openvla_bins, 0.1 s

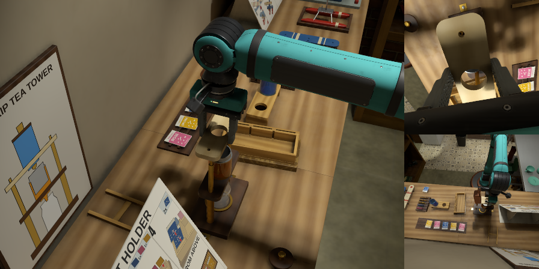R 33 -1 970, 0 74 67, -93 -24 26, 56. Base. Camera 918, 0 -74 -67

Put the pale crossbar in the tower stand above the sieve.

128 128 128 128 128 128 106 128 128 128
